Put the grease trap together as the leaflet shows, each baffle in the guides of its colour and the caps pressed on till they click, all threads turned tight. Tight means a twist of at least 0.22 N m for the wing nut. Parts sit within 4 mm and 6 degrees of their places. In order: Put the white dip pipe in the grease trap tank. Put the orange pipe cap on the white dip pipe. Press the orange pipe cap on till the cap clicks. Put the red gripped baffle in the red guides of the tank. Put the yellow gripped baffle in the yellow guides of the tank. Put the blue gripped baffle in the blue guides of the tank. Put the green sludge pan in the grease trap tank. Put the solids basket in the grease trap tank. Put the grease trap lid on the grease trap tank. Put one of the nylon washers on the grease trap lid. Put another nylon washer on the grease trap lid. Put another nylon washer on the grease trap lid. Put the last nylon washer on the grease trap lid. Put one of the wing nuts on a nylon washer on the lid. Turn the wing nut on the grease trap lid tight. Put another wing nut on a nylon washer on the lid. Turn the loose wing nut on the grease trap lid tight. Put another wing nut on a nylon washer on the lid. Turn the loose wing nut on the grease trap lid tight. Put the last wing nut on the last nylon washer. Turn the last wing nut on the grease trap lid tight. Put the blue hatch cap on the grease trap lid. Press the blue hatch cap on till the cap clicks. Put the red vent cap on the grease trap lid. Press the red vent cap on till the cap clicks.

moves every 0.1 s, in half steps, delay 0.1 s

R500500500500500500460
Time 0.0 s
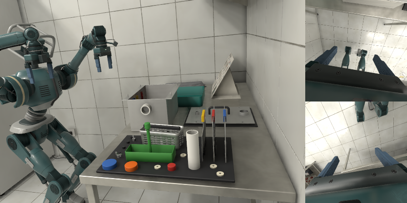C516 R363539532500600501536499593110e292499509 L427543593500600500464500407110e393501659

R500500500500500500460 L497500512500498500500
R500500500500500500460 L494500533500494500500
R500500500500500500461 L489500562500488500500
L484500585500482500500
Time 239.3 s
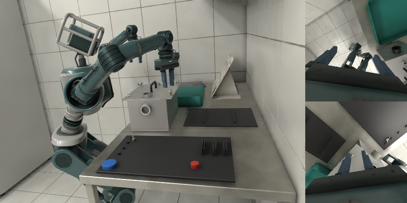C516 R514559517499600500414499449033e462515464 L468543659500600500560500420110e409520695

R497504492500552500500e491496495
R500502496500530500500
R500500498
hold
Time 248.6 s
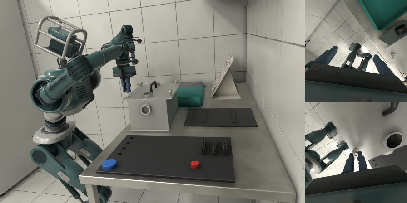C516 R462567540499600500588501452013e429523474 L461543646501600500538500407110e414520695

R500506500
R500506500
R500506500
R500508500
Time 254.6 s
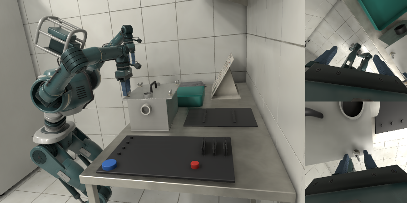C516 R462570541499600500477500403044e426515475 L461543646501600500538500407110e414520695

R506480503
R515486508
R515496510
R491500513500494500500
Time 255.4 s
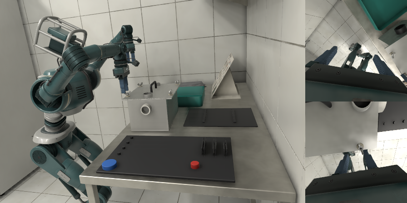C516 R458567547500600500487500401045e427513479 L461543645501600500538500407110e414520695

R504500534500484500500
R523500523500484500500e515498526
R538502512500484500500
R544502495502484500500
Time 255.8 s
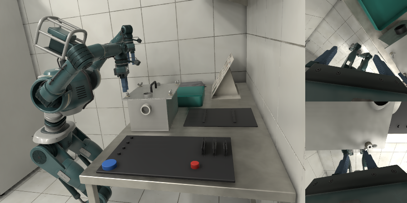C516 R461567552499600499498499400045e430513484 L461543646501600500538500407110e414520695

R544502485502484500500
R533500474500484500500
R516500468500484500500
R496500466500484500500
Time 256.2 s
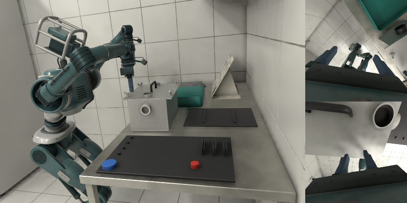C516 R468567548499600500510500400044e431516482 L461543646501600500538500407110e414520695

R476500471500484500500
R459500481500484500500
R448500490500484500500
R446500502498484500500
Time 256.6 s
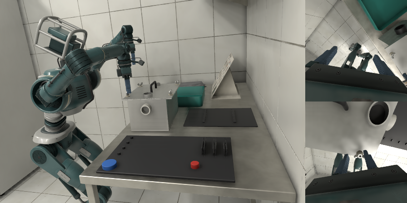C516 R462567544499600501520501402044e428517477 L461543646500600500538500407110e414520695

R452500516498484500500
R469500528500484500500
R488500532500484502500
R508500531500484502500
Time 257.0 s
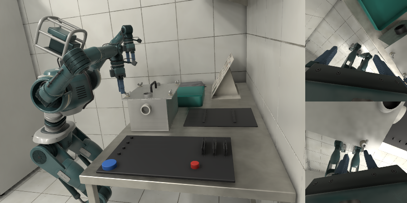C516 R454567548500600500533500406045e428516477 L461543645501600500538500407110e414520695

R527500527500484500500
R540500517500484500500
R547500506502484500500
R541502491502484500500e506506503
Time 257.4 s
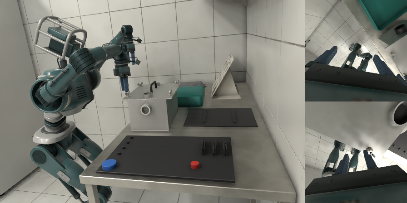C516 R461567551499600500543501410044e432517482 L461543646501600500538500407110e414520695

R530502478500484500500e499506492
R513500470500484498500
R496500464500484500500
R476500465500484500500
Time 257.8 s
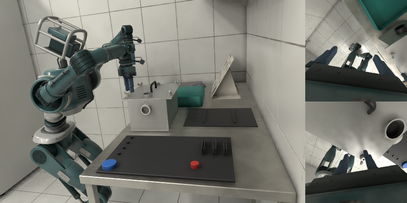C516 R464567546499600500554501416044e431519479 L461543646500600500538500407110e414520695

R460500469500484500500
R451500480498486500500
R449500492498486500500
R459500509500484500500
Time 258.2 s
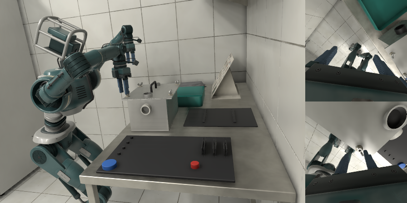C516 R455567542500600500563500422045e427520473 L461543645500600500538500407110e414520695

R472500521500484502500
R490500531500484502500
R508500535500484500500
R528500533500484500500
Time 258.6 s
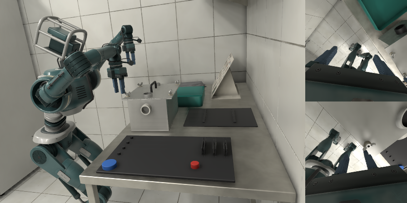C516 R452567546499600500570500429045e428519474 L461543645501600500538500407110e414520695

R539500526500484500500
R542502515502484500500
R538502497502484500500
R528500479500484500500
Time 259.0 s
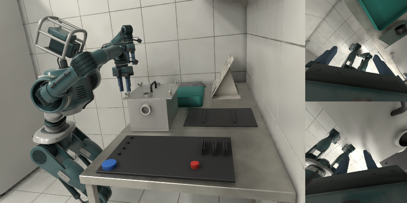C516 R460568550499600500579501438044e433521480 L461543646501600500538500407110e414520695

R514500466500484500500
R495500458500484500500e480504466
R479500456500484498500
R465500462500484498500
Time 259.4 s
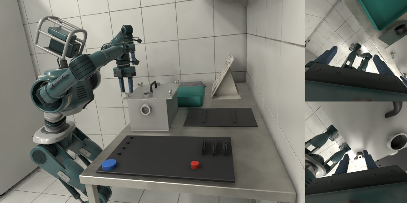C516 R460568542499600501586501448044e430522474 L461543646501600500538500407110e414520695

R458500469500484500500
R458500487498486500500
R464500504498486500500
R477500523498484502500
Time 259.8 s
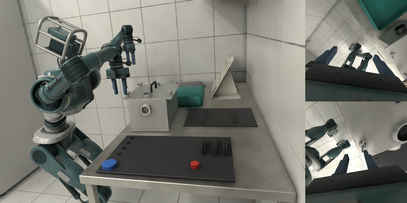C516 R452568539500600500591500458045e426523469 L461543645500600500538500407110e414520695

R490500533500484502500
R507500541500484502500
R521500540500484500500
R532500534502482500500
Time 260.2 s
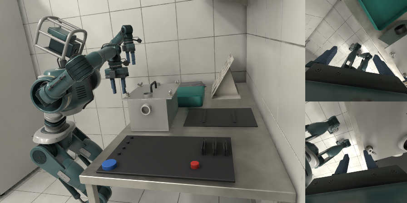C516 R452568545499600500594501467044e429522473 L461543645501600500538500407110e414520695

R537500520502484500500
R534502496502484500500
R528502479500484500500
R516500462500484500500
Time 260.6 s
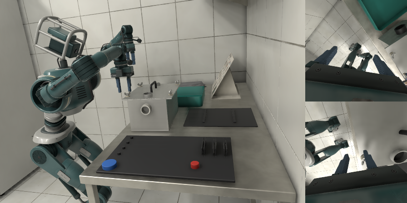C516 R459568548499600500598501479044e433524478 L461543646501600500538500407110e414520695

R502500453500484498500
R486500453500484498500e473504459
R479500462498486500500
R501500492
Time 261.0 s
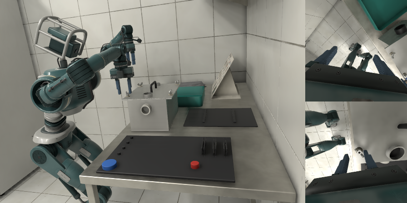C516 R458568538499600500600501491044e429526470 L461543645501600500538500407110e414520695

R529500521
R531506524500500500500
R513508510
R502506500
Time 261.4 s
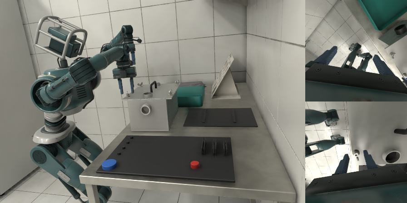C516 R462569541499600500600501493044e432526474 L461543646500600500538500407110e414520695

hold
hold
hold
R500502500500484500500
R500504500500470500500
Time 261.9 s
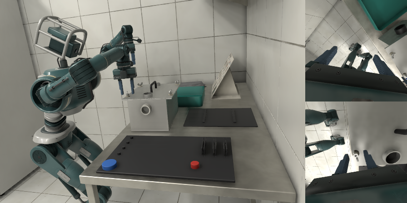C516 R462569541499600500600501492044e432526474 L461543646501600500538500407110e414520695

R500506500500472500500
R500506500500482500460
R500504500500492500460
R500502500500498500461
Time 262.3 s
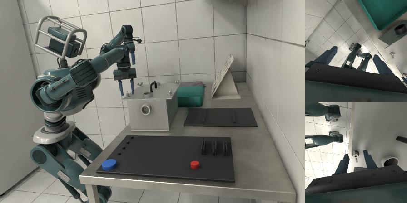C516 R462570541499600500599501510039e432528473 L461543646501600500538500407110e414520695

hold
hold
hold
R502500500500508500500
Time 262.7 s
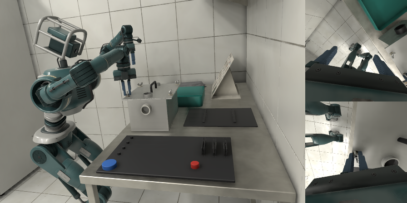C516 R462570541499600500599501511014e432528473 L461543646501600500538500407110e414520695

R502500500500544500500
R502500500500582500500
R502500500500604500500e488474501
R502500500500608500500
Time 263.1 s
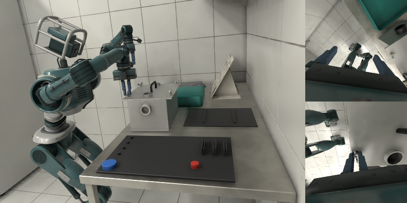C516 R462570541499600500596501473014e431526473 L461543646501600500538500407110e414520695

R502500500500610500500
R502500500500610500500
R500500500500608500500
R500500500500608498500e487472506
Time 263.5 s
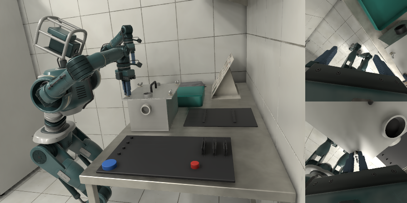C516 R462570541499600500558501418014e429522474 L461543646501600500538500407110e414520695

R500500500498608500500
R500500500500608500500
R500500502500610500500
R500500502500604500500e485472508
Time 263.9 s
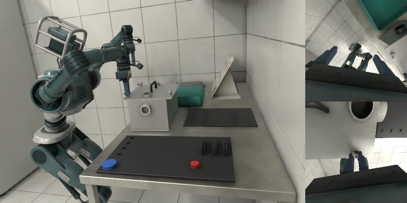C516 R462570541499600500485500401014e427517475 L461543646501600500538500407110e414520695

R500500502500570500500
hold
R500500502502510500500
hold
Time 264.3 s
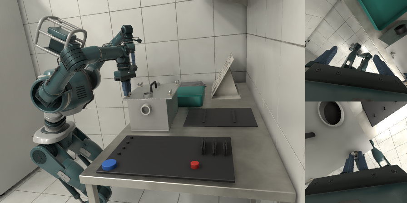C516 R462570541499600500441499419015e425513476 L461543645500600500538500407110e414520695

hold
R500500502500504500510
R500500502500504500508
hold
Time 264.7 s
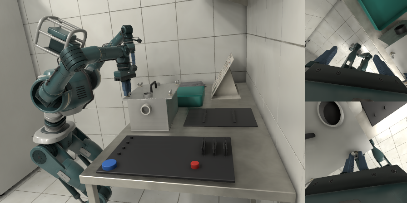C516 R462570541499600500441499419016e425513476 L461543645501600500538500407110e414520695

hold
hold
hold
R500474500
